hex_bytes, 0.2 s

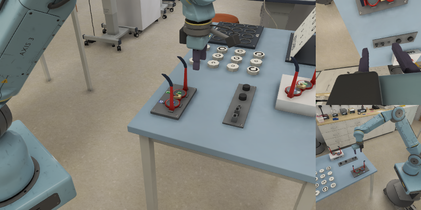R 87 351 665, 1 100 1, 40 -2 92, 50. Base. Camera 534, -2 58 81, 100 4 0

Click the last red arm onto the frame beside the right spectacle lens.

done
